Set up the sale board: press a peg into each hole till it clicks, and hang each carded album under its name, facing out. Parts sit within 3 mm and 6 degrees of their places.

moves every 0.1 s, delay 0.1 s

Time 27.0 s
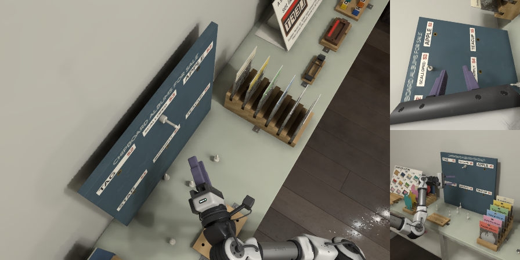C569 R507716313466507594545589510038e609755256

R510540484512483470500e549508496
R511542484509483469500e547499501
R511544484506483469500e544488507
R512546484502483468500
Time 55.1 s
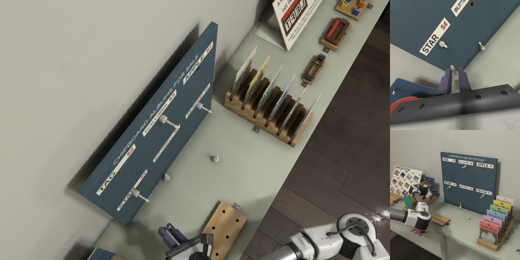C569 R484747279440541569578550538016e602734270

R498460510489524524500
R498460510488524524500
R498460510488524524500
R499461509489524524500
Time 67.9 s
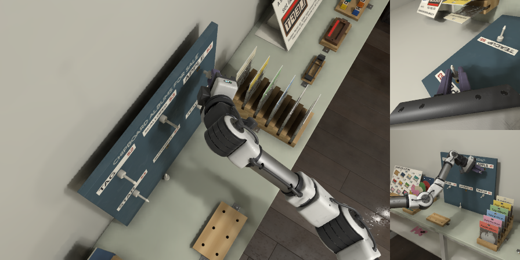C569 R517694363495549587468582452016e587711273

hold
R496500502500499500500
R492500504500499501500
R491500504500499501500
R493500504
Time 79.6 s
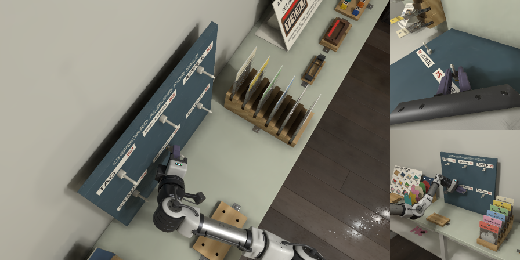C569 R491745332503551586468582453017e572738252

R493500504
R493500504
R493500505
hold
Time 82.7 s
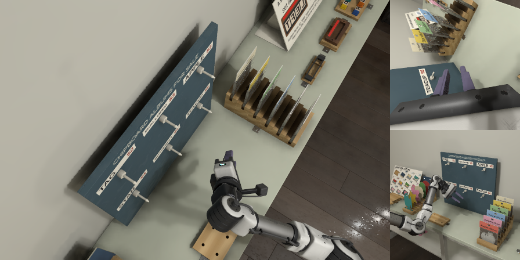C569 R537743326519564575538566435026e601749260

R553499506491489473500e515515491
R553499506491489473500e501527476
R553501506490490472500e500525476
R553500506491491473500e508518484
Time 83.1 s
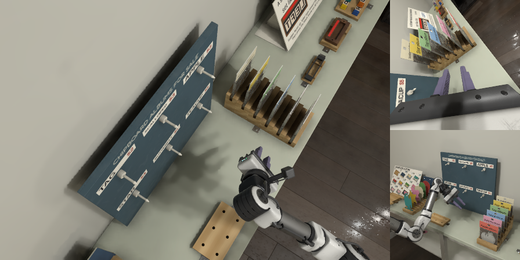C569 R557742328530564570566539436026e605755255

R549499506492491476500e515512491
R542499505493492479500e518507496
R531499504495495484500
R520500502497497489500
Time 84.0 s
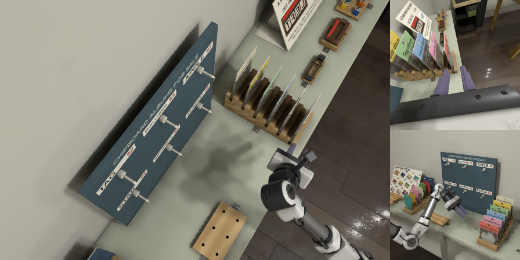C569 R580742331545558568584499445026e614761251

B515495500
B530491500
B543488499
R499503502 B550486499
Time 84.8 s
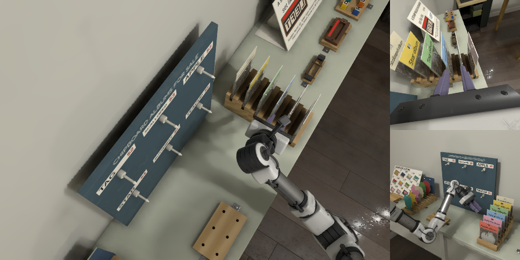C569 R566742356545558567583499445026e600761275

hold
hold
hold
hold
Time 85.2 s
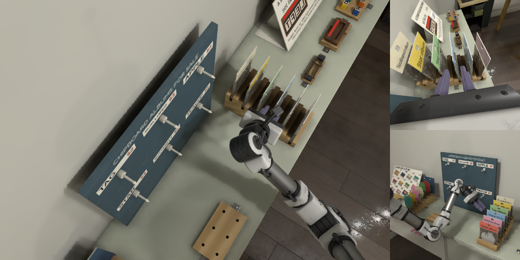C569 R563742360545558567583499445026e597761280

hold
hold
hold
R503503505500500500503
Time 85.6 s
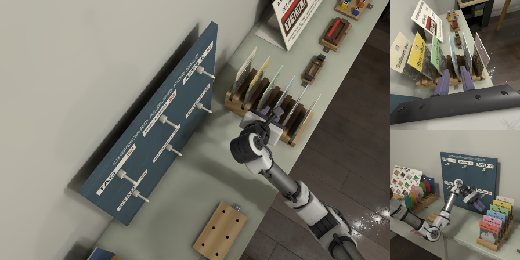C569 R563742360545558567583499445026e597761280

R505507510
R507509513
R508510513500501500497
R508509513
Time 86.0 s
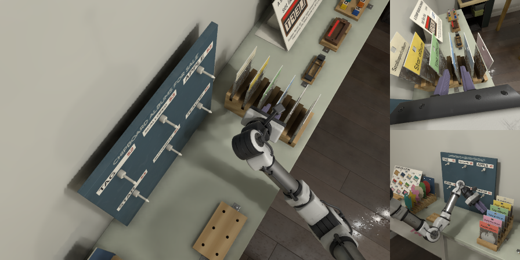C569 R566745365546558567583499444029e599761280

R507508511
R504504506
R501501502500500501500
hold
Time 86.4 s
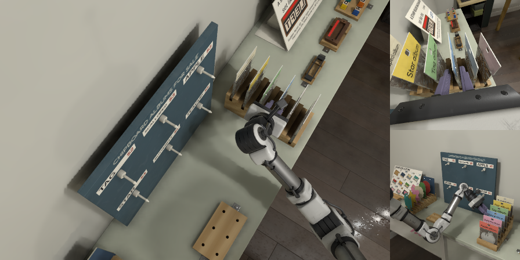C569 R568748368546558567583499444023e599761280

R499500500501500500477
R500500500
R500500500500500500500
hold
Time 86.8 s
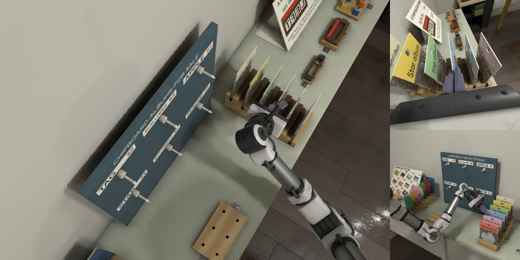C569 R568748368546558567583500444001e600762280

R500496500
R500491500
R500485500
R500480500
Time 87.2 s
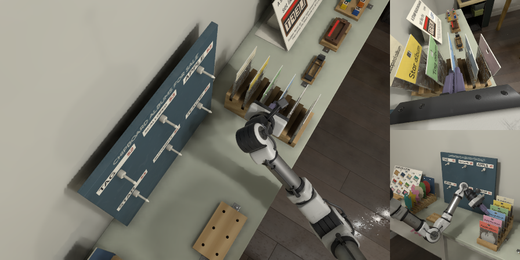C569 R568745368546558567583500444001e599760281

R500479500
R500483500
R500489500
R500495500
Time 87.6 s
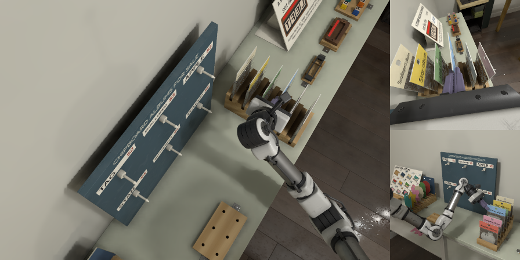C569 R568738368546558567583500444001e598757284

hold
hold
R495500493
R489500484e492505494
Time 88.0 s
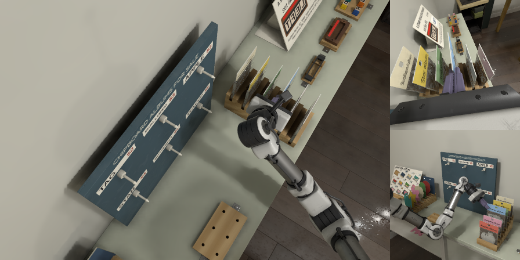C569 R568737368546558567583500444001e598757285

R482499475e475514482
R478499468e460520471
R475500462e456520465
R474501461e459516464
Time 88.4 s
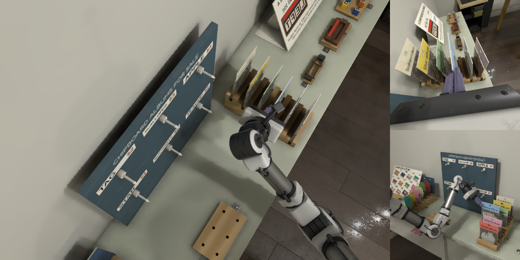C569 R560736356545559567583500444001e584764274

R470503464500499499500e465511468
R465506471500498499500e471507473
R459511484500496500500e475502478
R456516495500493500500e481499485
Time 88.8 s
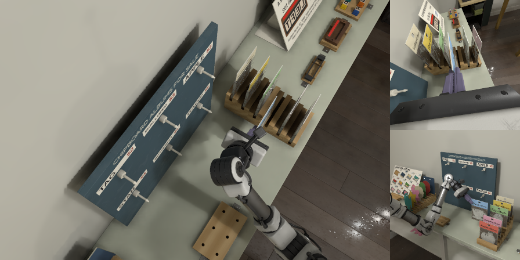C569 R546739342544559568584500446001e570767262

R455518502500492500500
R455518506500492500500
R458515508500494500500
R464511509500495500500
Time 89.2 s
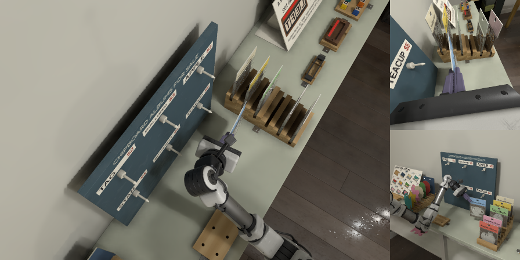C569 R529745343537559572589499455001e566765260

R473506510
R481501510
R490499506
R497500502
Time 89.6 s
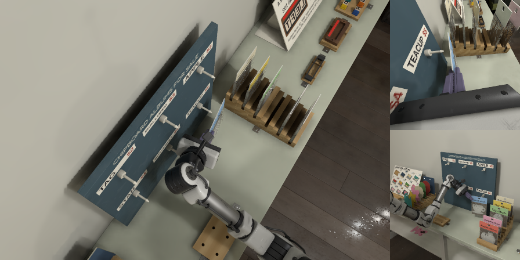C569 R516748347534558573591499458001e561761262

hold
hold
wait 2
R501499500
hold
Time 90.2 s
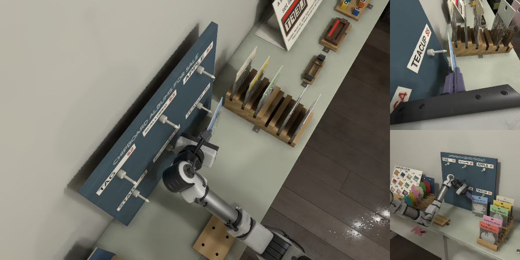C569 R515748348534559574591499459001e560761262

hold
hold
R496500504501497500500
R491500508501495500500
R490501509500493500500
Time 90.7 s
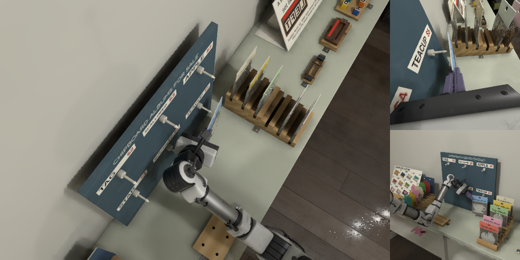C569 R515748348533558574592499460001e561761262

R490500508500492500500
R493501506501493500500
R494502504501494501500
R497502502
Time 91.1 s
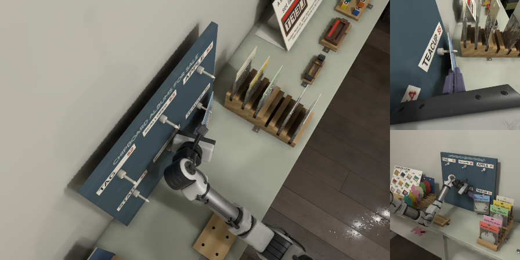C569 R511749352524558578596500471001e562761263

R499501500500499500500
hold
R500500500
R500500500500500500514
R500500500500500500513
hold
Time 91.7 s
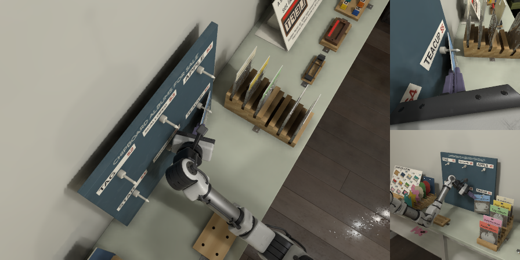C569 R510749352522558578596500473001e562761263

hold
hold
hold
hold
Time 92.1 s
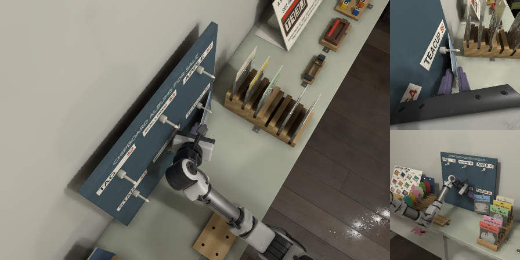C569 R510749352522558579596500473014e562761263

R499500500501499502500
R498499501501498504500
R497499501502498505500
R496499501503498505500
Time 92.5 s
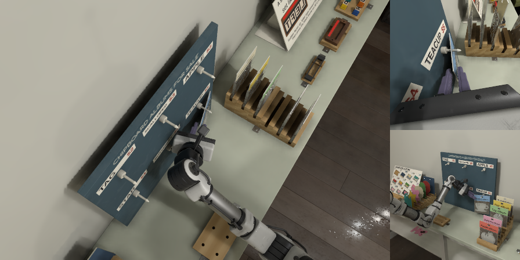C569 R509749353518557580597505475014e563762262

R496499500503497506500
R497499500502497506500
R497499500502497505500
R496499501503497505500
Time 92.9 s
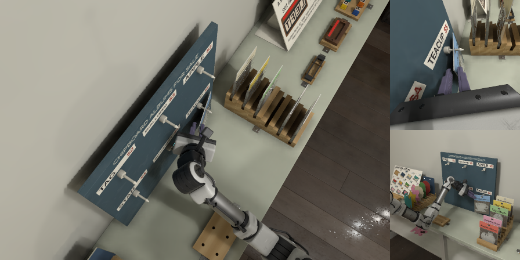C569 R508749353510555583597514479014e565764261

R496499501503497506500
R496500500503497506500
R496499500503497506500
R496498500503497506500
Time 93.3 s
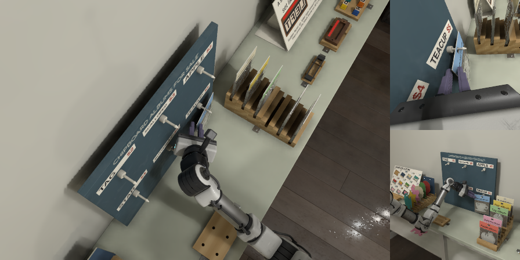C569 R506748353502552585596522484014e567766259

R497499500502497505500
R497500500502497504500
hold
R499500500500500501500
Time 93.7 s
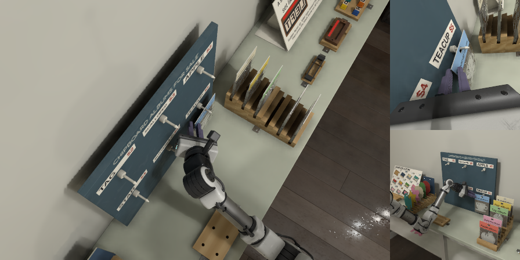C569 R505748353495549587595530489014e569768257

hold
hold
hold
hold
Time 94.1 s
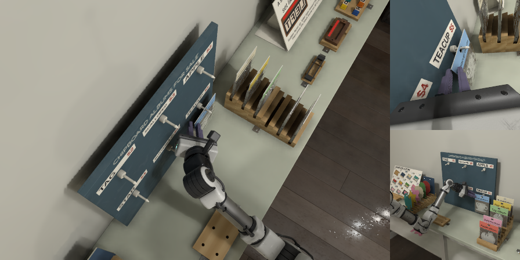C569 R505748353495550587595530488014e569768257

hold
R496496494
R493491488
R494487484
R501487483
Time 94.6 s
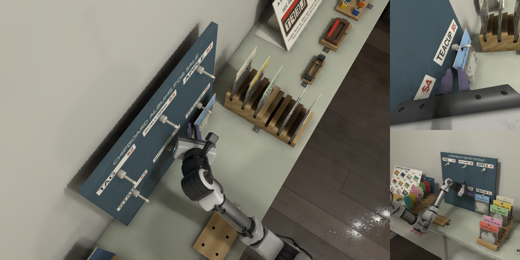C569 R503745349495550587595530488014e567768257

R518489481500501499500
R536491482499503498503
R549494491498506497500
R556497501496510495505
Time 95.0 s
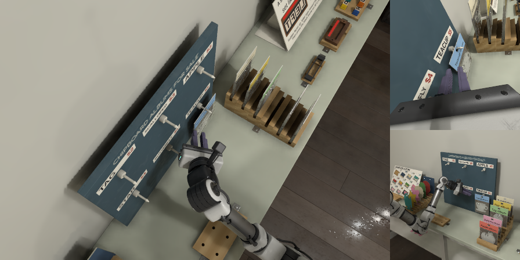C569 R510741342497550587595529487014e570770254

R558498507495512493500
R559499509495513492503
R558499510495514492500
R558498510495514493500
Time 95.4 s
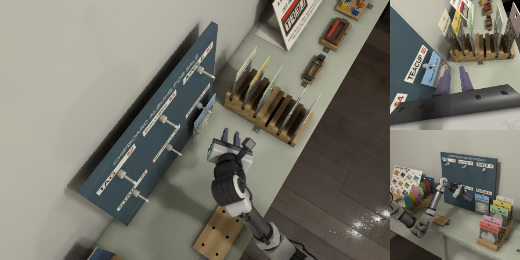C569 R538740344518555581593517468022e576772256

R557498510495513493500
R556499510495512493504
R551504511496511493500
R543509513496509494500
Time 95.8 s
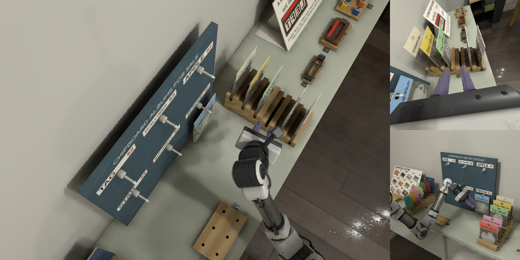C569 R560739348536558573587506452026e579771258

R529514514498506497500
R516515513
R506510508500500500500
hold
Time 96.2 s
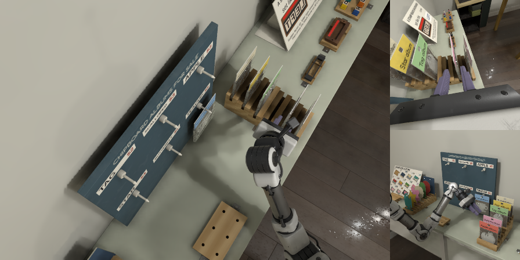C569 R573745354545558567583500444026e582772259

hold
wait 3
R499501500
hold
hold
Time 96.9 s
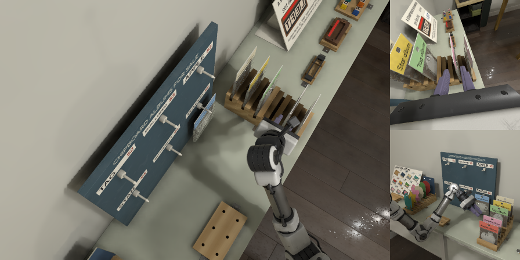C569 R573746355545558567583500444026e583772259

hold
R503503504500500500503
R506506508
R508509511
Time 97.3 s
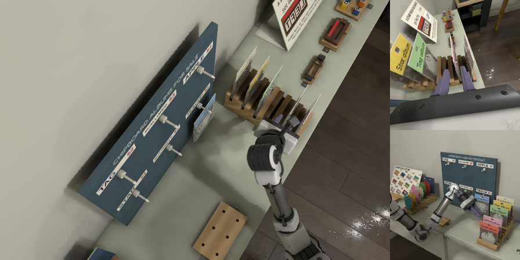C569 R574747356545558567583500444026e583773259

R508510512500500499497
R508510512
R507508510500501500500
R504504505
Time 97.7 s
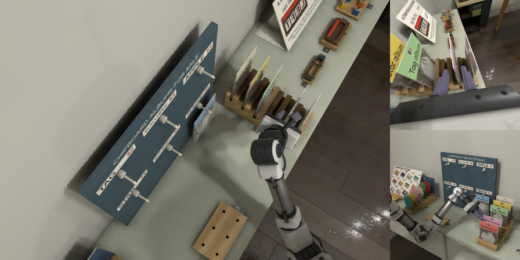C569 R578751361546558567582499443029e585773259

R501501501500500500504
R500500500
R500500500500500500477
hold
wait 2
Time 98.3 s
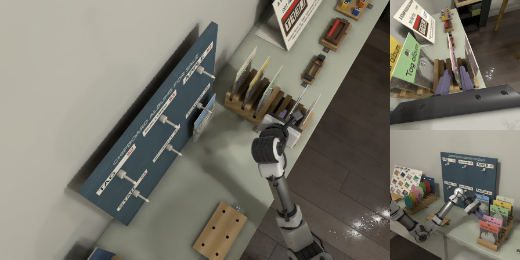C569 R578751362546558567582499443021e585773259

hold
hold
R500497500
R500491500
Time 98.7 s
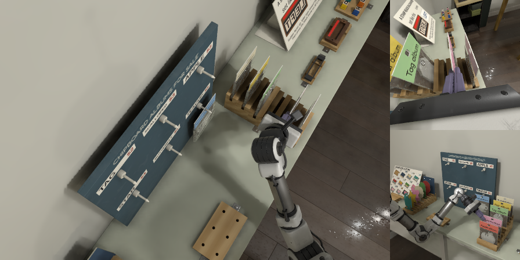C569 R578751362546558567582499443001e585772260

R500484500
R500480500
R500479500
R500483500
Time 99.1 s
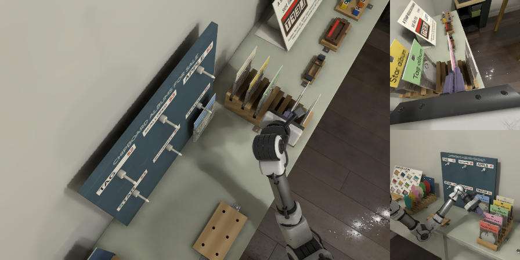C569 R578744362546558567582500443001e583770264

R500489500
R500495500
hold
hold
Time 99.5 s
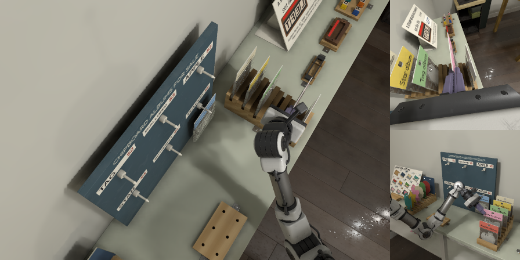C569 R578740362546558567582499443001e582769265

R494500491
R487500481
R480499470
R475500462
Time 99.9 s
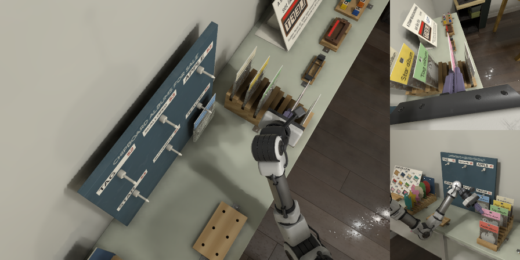C569 R574740356546558567583499444001e581770262

R471500457
R468501456500499500500
R463502460
R459504466500498500500e483501486
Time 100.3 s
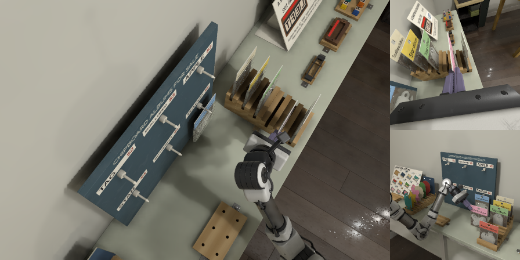C569 R561740337545558568583500444001e578773255

R453506474500497500500e478499485
R450507479500496500500e476496485
R449507480500496500500e476494487
R449507480499496500500e476493488
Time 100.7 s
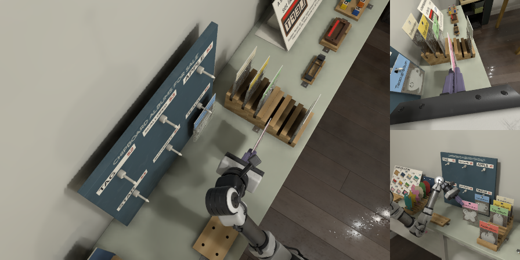C569 R543742328543558569585500448001e570772250

R449507481500496500500e476492489
R449507481500496500500e478492490
R449507481500495500500e476491488
R450507482500495500500e473489482
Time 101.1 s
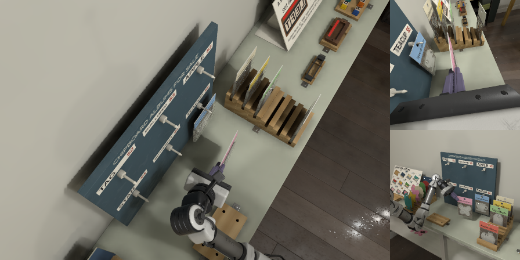C569 R518746318538558572589499454001e557768243

R452506485500496500500e472486478
R455505491500497500500e472484478
R465503500e476485485
R476501507e483487496
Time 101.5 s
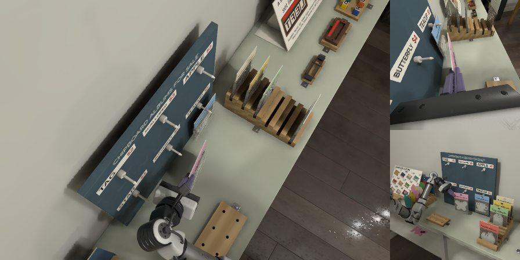C569 R498749313535558574591499458001e545761235

R488500507500499501500
hold
hold
hold
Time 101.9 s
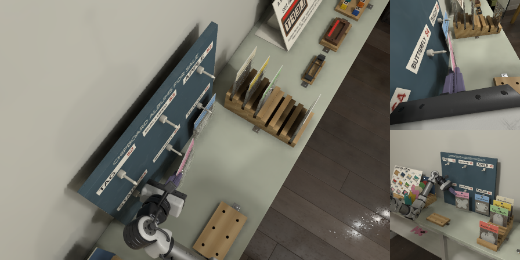C569 R493749315534559574591499459001e543759235

R495499504500497500500
R490499507501495500500
R489499508501494500500
R490500507500492500500
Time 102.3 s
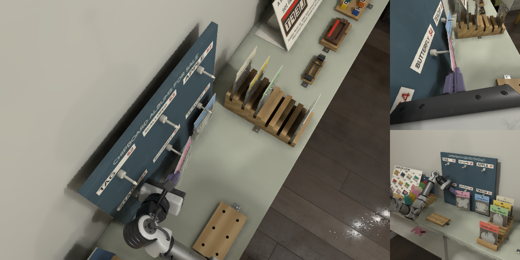C569 R491749317530558576593500463001e543759236

R493501506500493500500
R495502504500495500500
R497502502500497500500
R499501501
